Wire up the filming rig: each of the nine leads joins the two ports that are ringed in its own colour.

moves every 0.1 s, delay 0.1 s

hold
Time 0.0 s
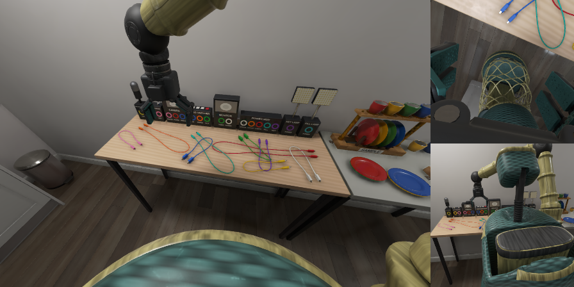C544 R466565353500600501600500492112e565461302 E505544

E499503
E499507
E498509
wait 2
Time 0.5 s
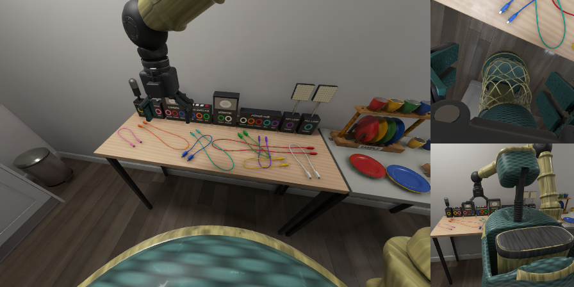C545 R466564354500600501600500492112e565461303 E505545

hold
hold
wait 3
B500500502
B500500507
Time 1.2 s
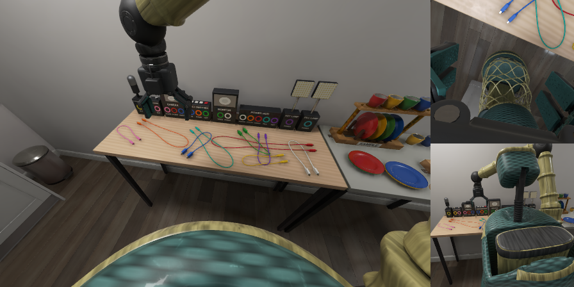C546 R466564354500600501600500492112e565461303 E505546

B500500515
B500500524
R499500500 B500500533
B500500540
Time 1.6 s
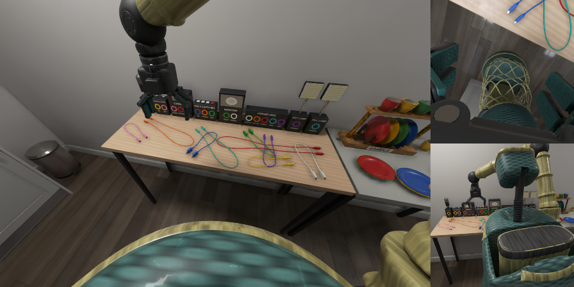C546 R466564354500600501600500492112e566461302 E505546

R499500500 B500500547
B500500554
R498500499 B500500561
B500500566
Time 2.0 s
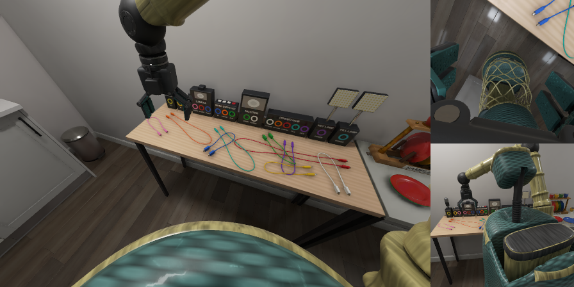C546 R465564354500600501600500492112e566461302 E505546

B500500571
B500500575
B500500578
B500500580
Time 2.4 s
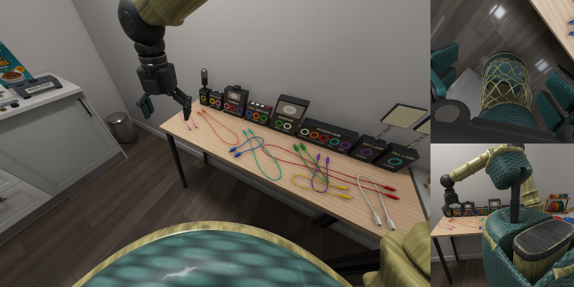C546 R465564354500600501600500492112e567461301 E505546

B500500581
B500500582
B500500582
B500500580
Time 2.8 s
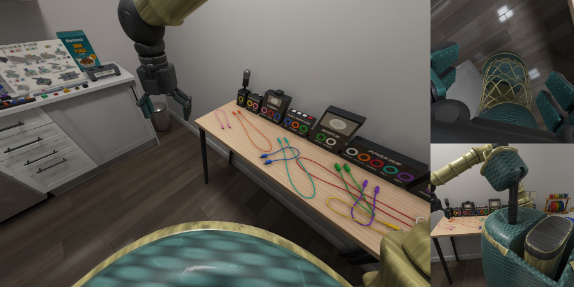C546 R465564353500600501600500492112e567461301 E505546

B500500578
B500500574
B500500570
B500500566
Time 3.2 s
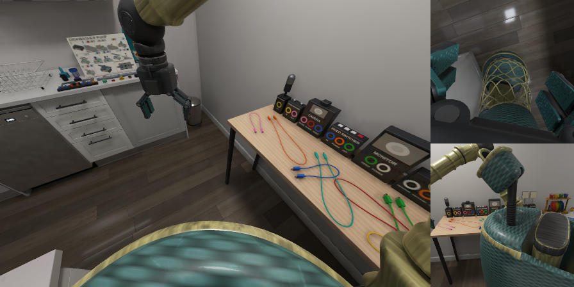C546 R465564353500600501600500492112e566461301 E505546

B500500559
B500500553
R501500500 B500500547
B500500539
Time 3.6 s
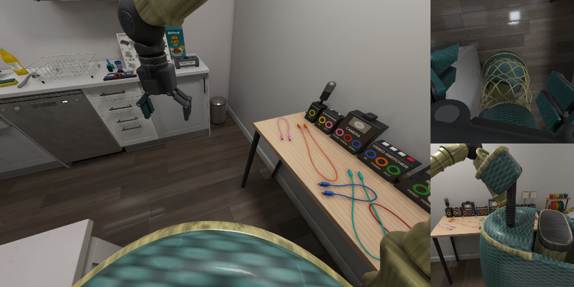C546 R465564353500600501600500492112e566461302 E505546

B500500532
B500500523
B500500514
R502499500 B500500506
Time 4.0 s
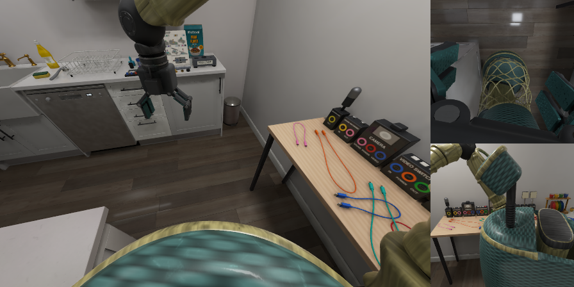C546 R465564354500600501600500492112e565461303 E505546

hold
hold
hold
hold
B501500500
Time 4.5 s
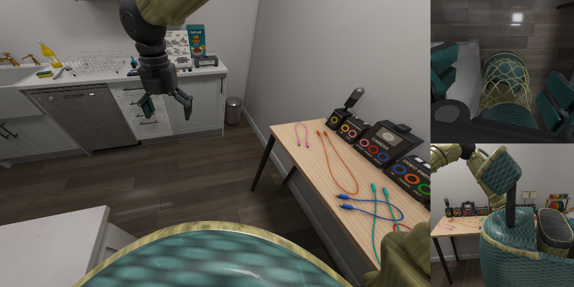C546 R466564354500600501600500492112e565461303 E505546

B506500500
B513500500
B521500500
B528500500
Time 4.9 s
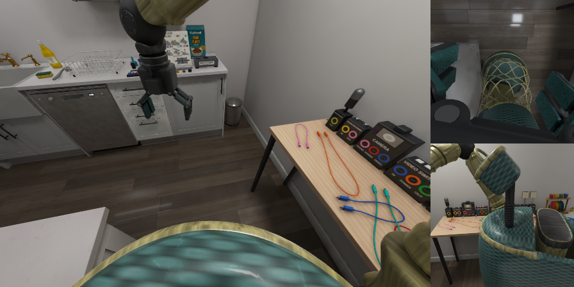C545 R466564354500600501600500492112e565461304 E505546

B535500500
B541500500
B547500499
B553500499
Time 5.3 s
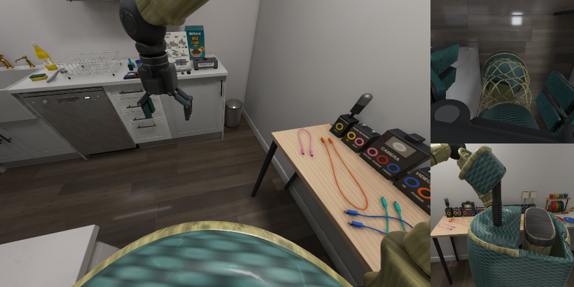C545 R466564354500600501600500492112e565461303 E505546

B557500500
B562500500
B565500499
B567500499
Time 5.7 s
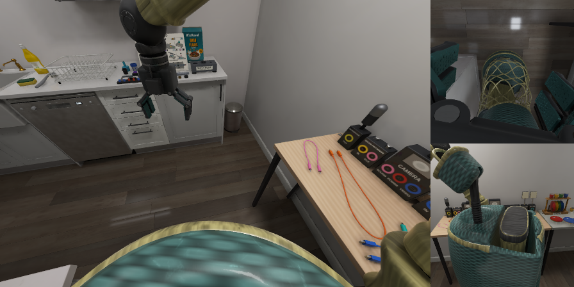C545 R466564354500600501600500492112e565461303 E505546

B569500500
B572500500
B571500499
B570500499
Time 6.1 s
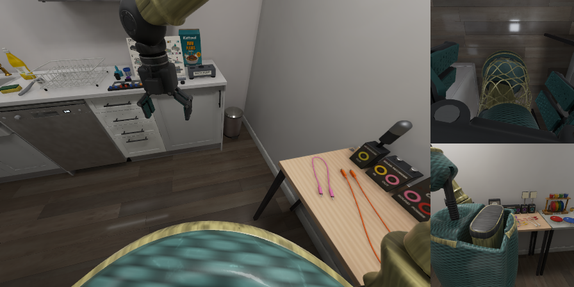C546 R466564354500600501600500492112e565461303 E505546

B569500499
B568500500
B564500500
B562500500
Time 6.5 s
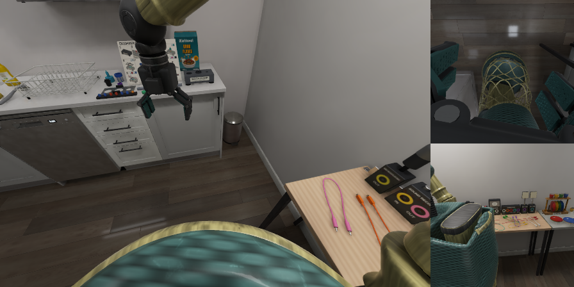C546 R466564354500600501600500492112e565461303 E505546

B556500499
B551500499
B547500500
B540500500
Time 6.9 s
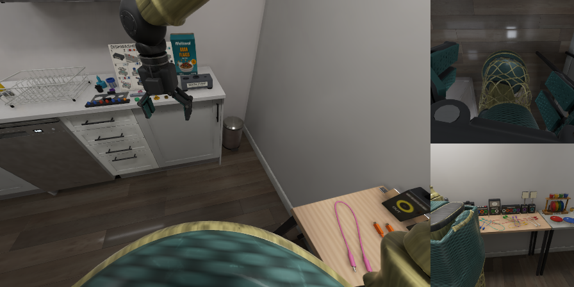C546 R466564354500600501600500492112e565461303 E505546

B533500500
B527500500
B520500500
B512500500
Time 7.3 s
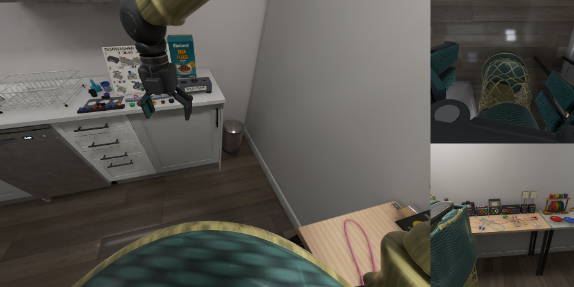C546 R466564354500600500600500492112e565461303 E505546

hold
B501500497
B500500491
B500500485
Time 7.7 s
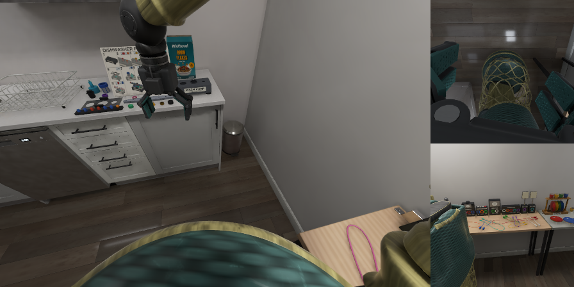C545 R466564354500600501600500492112e565461303 E505546

B499500479
B499500472
R501499499 B500500466
B500500461
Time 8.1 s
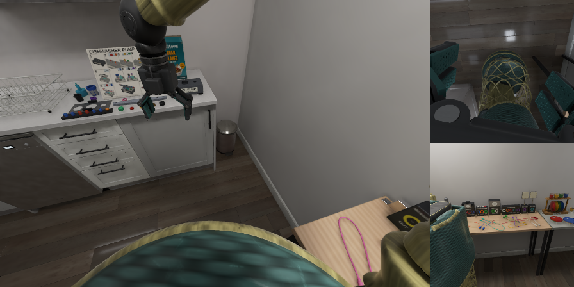C546 R466564354500600501600500492112e565461303 E505546

B500500456
B500500451
B500500445
B500500440
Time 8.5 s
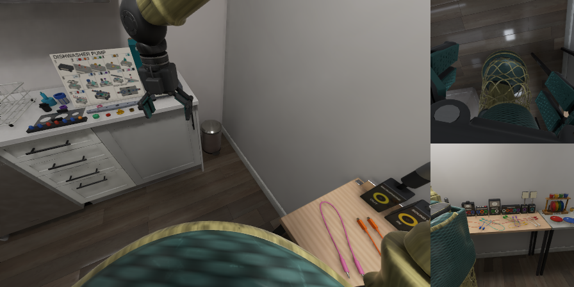C546 R466564354500600501600500492112e565461303 E505546

R501500500 B500500436
B500500433
B500500429
B500500426
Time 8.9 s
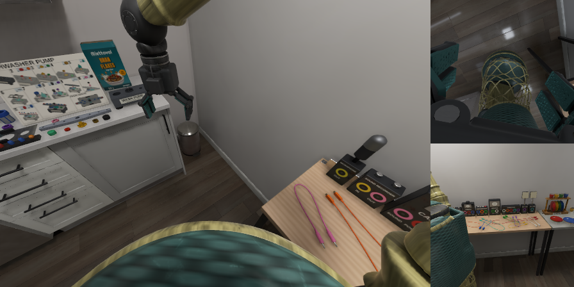C546 R466564354500600501600500492112e565461303 E505546

R500500500 B500500422
B500500421
B500500419
B500500418
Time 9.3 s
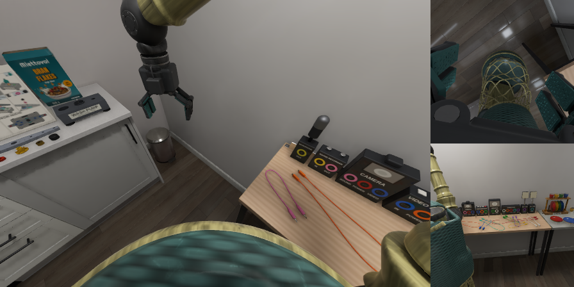C546 R466564354500600501600500492112e565461303 E505546

B500500416
B500500415
B500500416
B500500416
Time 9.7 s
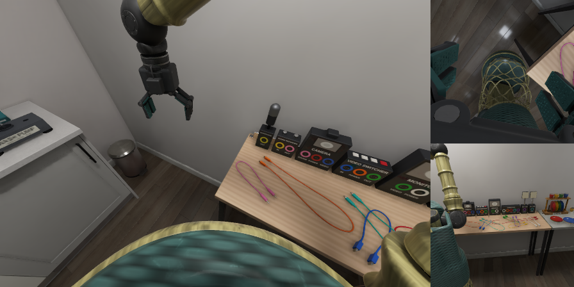C546 R466564354500600500600500492112e565461303 E505546

B500500418
B500500419
B500500420
B500500424
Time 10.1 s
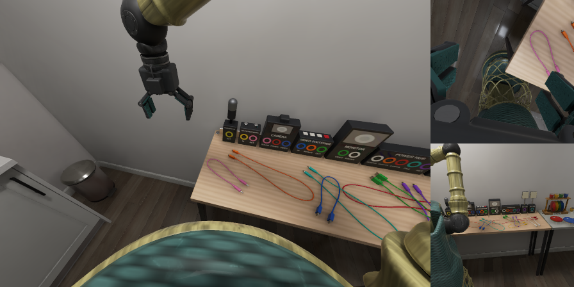C546 R466564354500600500600500492112e565461303 E505546

B500500426
B500500428
B500500432
B500500436
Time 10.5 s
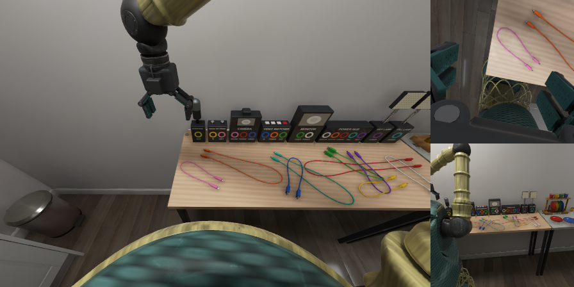C546 R466564354500600500600500492112e565461303 E505546

B500500440
B500500446
R499500500 B500500451
B500500455
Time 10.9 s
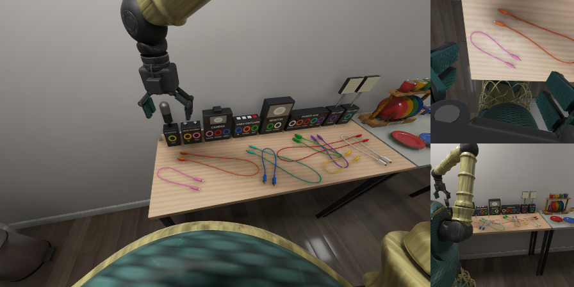C546 R466564354500600501600500492112e565461303 E505546

B500500461
B500500467
R499500500 B500500473
B500500479
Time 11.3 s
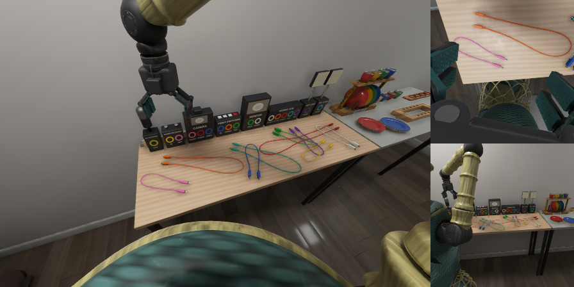C546 R466564354500600501600500492112e565461303 E505546

B500500484
R499500499 B500500491
hold
hold
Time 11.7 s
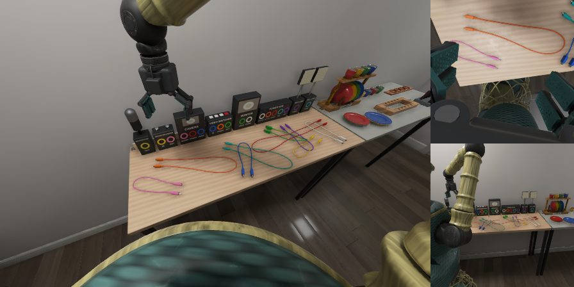C546 R466564354500600501600500492112e565461303 E505546

hold
hold
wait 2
R501500500
R503500500
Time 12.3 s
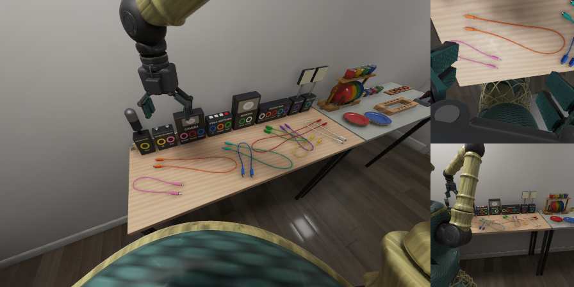C546 R466564354500600501600500492112e565461303 E505546

R507500501500499500500
R512500501500498500476
R521500502499497500500
R530500503499496500460e529504500
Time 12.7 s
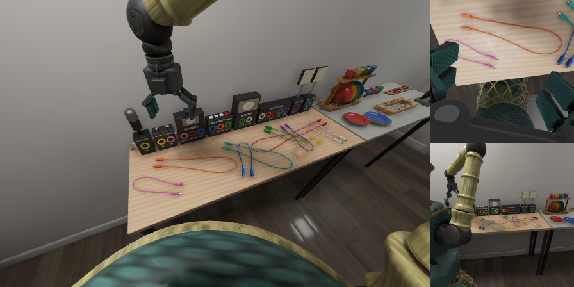C546 R470564354500600501600500495107e568461303 E505546

R540499505499495500465e538506499
R548499506499494500466e545507497
R554499507499493500500e550509495
R559500507499492499500e553512493
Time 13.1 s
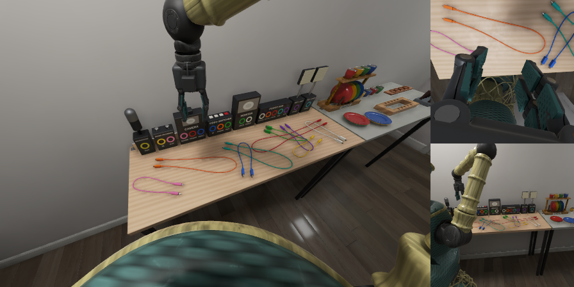C546 R489564356500600499600500503041e584463302 E505546

R562500507498492499500e554514491
R562501508498492500500e553516489
R563504508499492499500e552518488
R563507508499492499500e550521488
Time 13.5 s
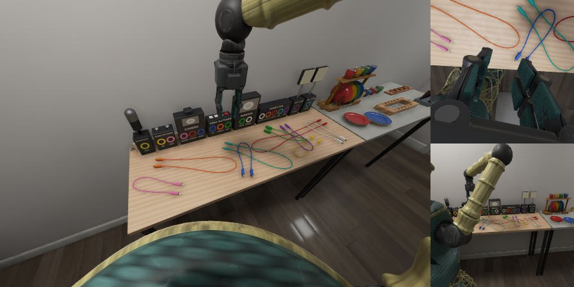C546 R516565360500600497599501515040e608470298 E505546

R563513508499492499500e548524489
R564521508498492498500e546527490
R563530508498492498500e543529491
R563539508499492499500e542532492
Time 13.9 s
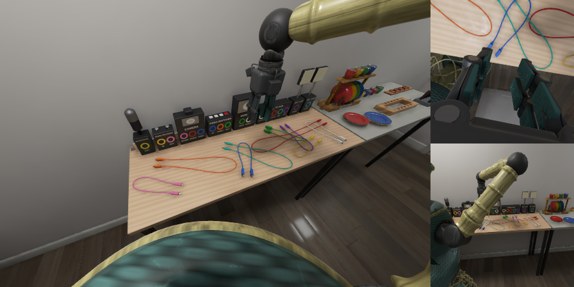C546 R544572363501600494596501527040e630481293 E505546

R563547508499492499500e541535493
R564552509499492499500e538538494
R563555509499491498500e535538494
R560555508499492498500e531537494
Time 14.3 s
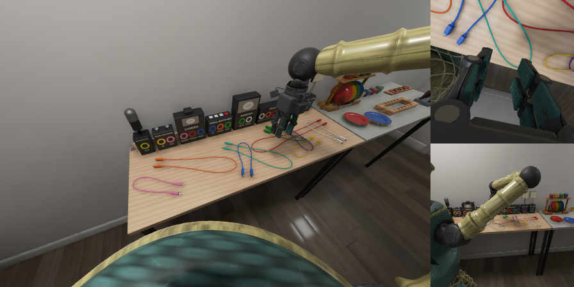C546 R571593367502600492592501539040e649497290 E505546

R556553507499493498500e527535494
R551548507500493499500e522531494
R543539506500494499500e517524495
R534530505500496498500e512519497
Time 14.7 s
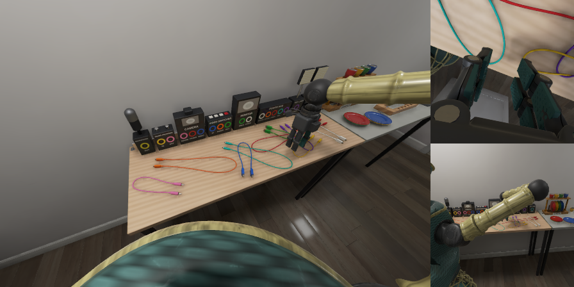C546 R595615370503600491587501549040e661512287 E505546

R523521504500497498500
R515514503500498499500
R508507501
R504503500
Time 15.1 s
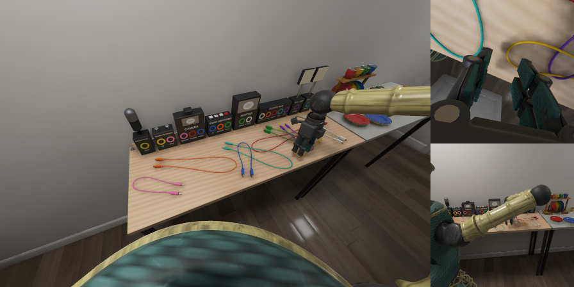C546 R605624371505599490585501552040e665519286 E505546

R501501500
hold
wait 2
R499503500500499500474
R499507499
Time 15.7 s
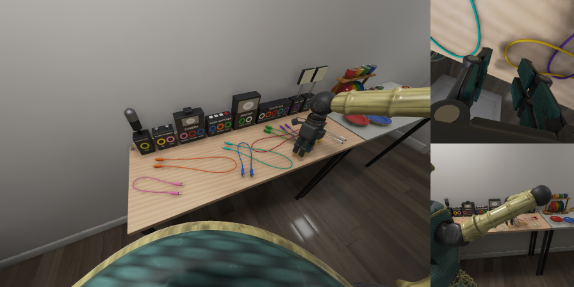C546 R605624371505599491585500552040e666519286 E505546

R500511499500500500500
R500513498500501500500
R500515498
R500514498e502507503
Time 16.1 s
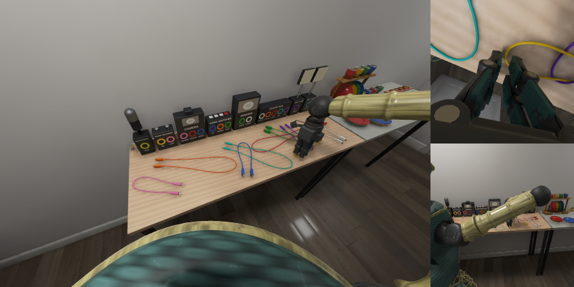C546 R606629371505599491585501553014e666520287 E505546

R500511499
R500508499
R499504499
hold
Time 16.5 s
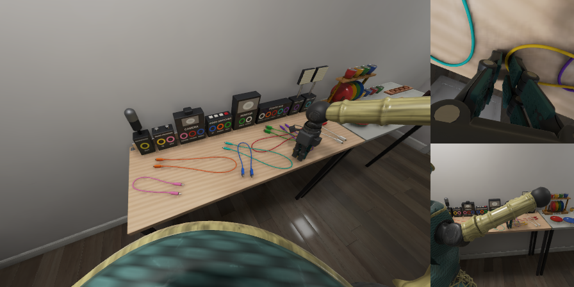C546 R606634370505599490585501552014e666522289 E505546

hold
R500500500500500500486
hold
hold
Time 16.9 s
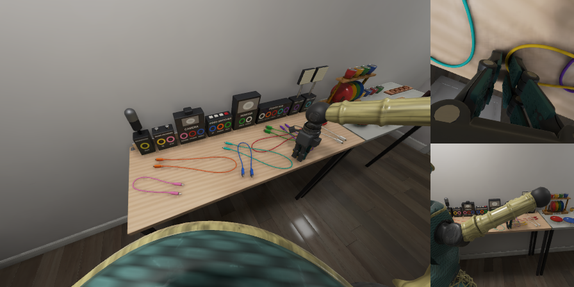C546 R606634370505599491585500552012e666522289 E505546

hold
hold
hold
R498497499
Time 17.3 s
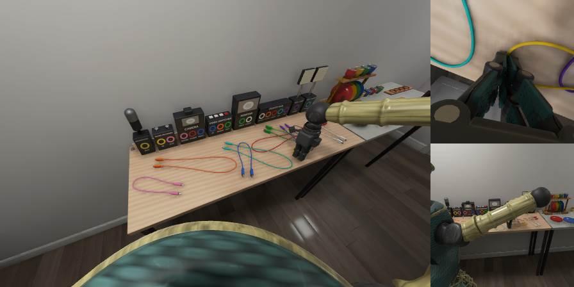C546 R606635370505599491585501552003e666522289 E505546

R496495498
R493491496
R490486495
R487481493
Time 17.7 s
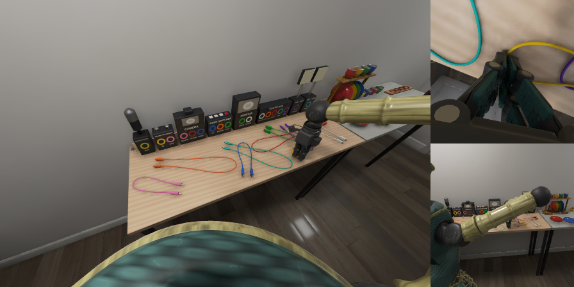C546 R604632369505599491585500552003e666521288 E505546

R484478491e499492495
R482474490e498491494
R481473489e496488494
R479472489e495487495
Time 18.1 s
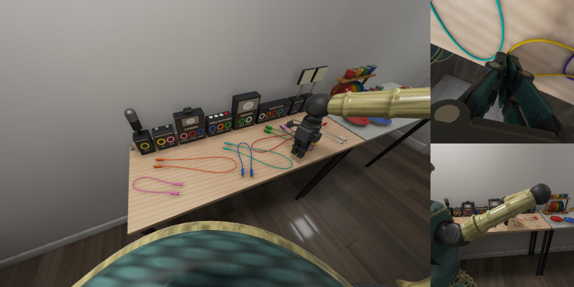C546 R597622365505599491585500552003e665517286 E505546

R479471489
R480471490
R480471491
R480472491e494487497
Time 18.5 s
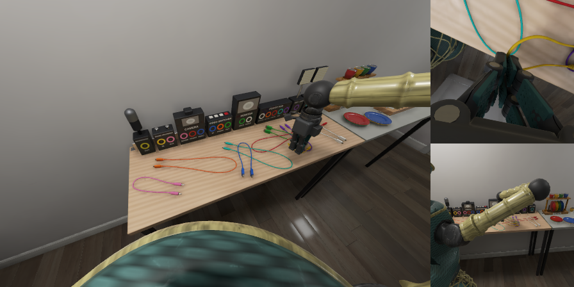C546 R588609360505599491585500552003e662511283 E505546

R480472491e494488497
R480471492e492486497
R480470492e491485496
R480470492e490485497
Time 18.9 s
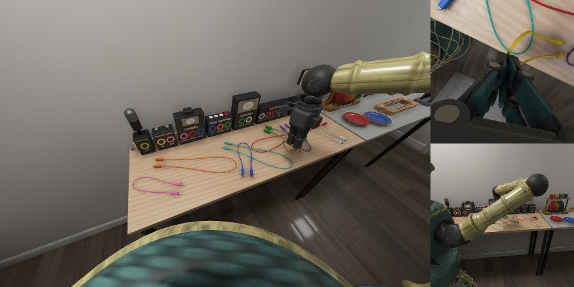C546 R579596356505599491585500552003e659504282 E505546

R480471492e490485497
R480471493e489484498
R480471493e489484498
R482473494e489486498
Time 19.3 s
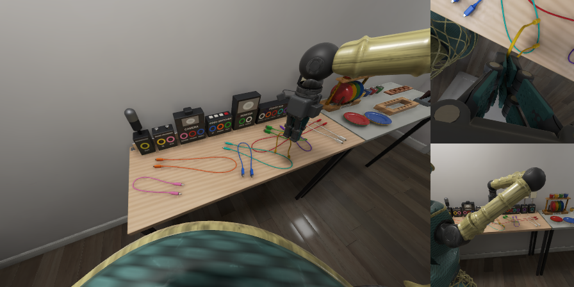C546 R571583353505599491585500552003e655497280 E505546

R483475494e490488498
R486479495
R489484497
R493490498
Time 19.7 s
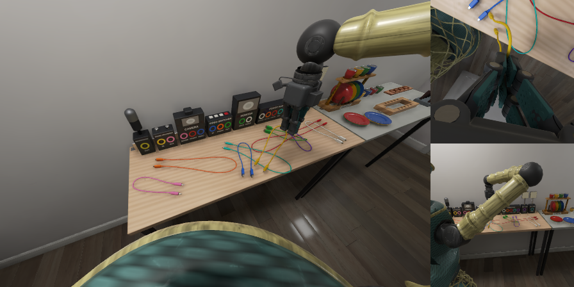C546 R564573351505599491585500552003e650491279 E505546

R496494499
R498497500
hold
hold
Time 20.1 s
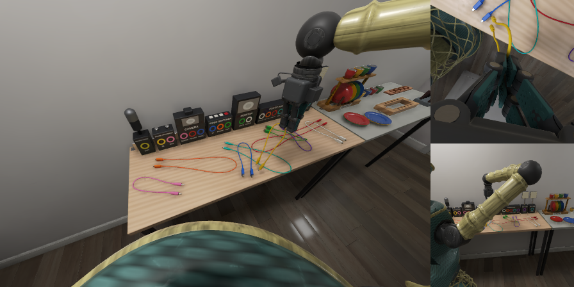C546 R563571350505599491585501552003e649489279 E505546

hold
hold
hold
hold
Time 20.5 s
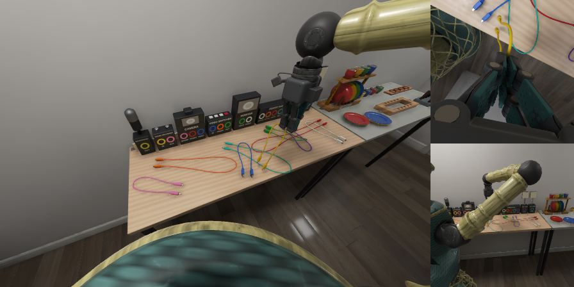C546 R563571350505599491585501552003e649489279 E505546

hold
hold
hold
hold
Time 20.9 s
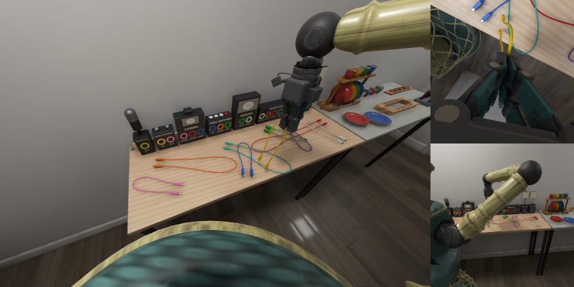C546 R563571350505599491585501552003e649489279 E505546

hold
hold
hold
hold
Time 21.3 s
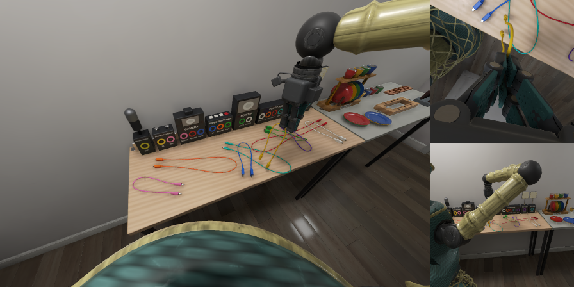C546 R563571350505599491585501552003e649489279 E505546

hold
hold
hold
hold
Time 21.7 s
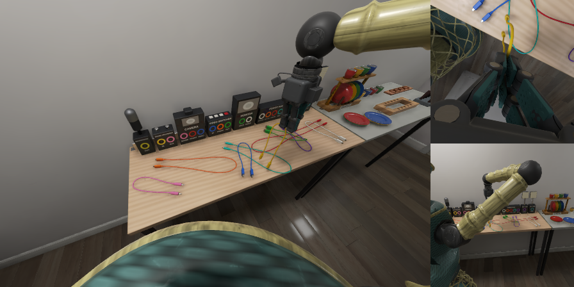C546 R563571350505599491585501552003e649489279 E505546

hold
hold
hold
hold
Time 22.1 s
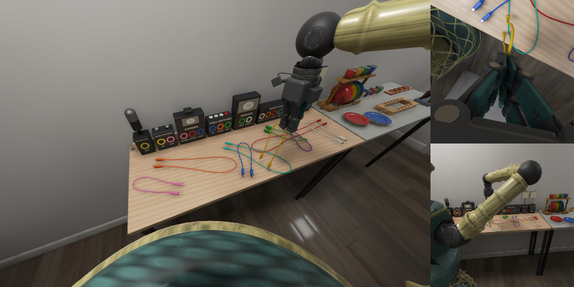C546 R563571350505599491585501552003e649489279 E505546

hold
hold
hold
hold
Re504506503
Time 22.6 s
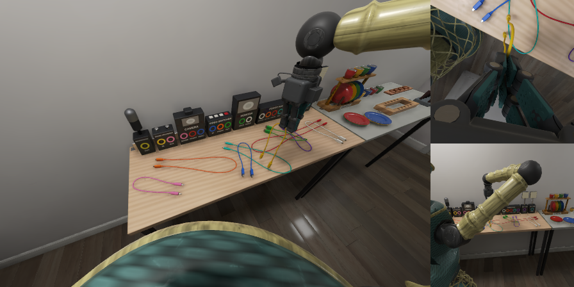C546 R563571350505599491585501552003e649489279 E505546

Re510515507
Re513521510
Re513522510
Re512521510
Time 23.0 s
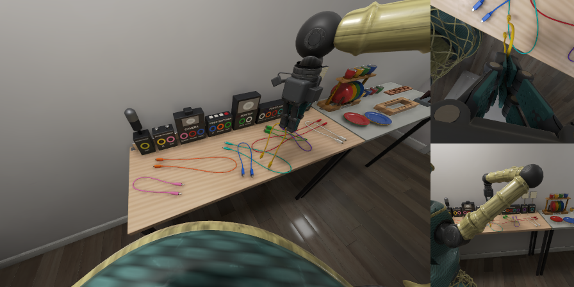C546 R562571350505599491585500552003e652495281 E505546

R499499499e511521510
Re510521511
Re510521510
Re508520510
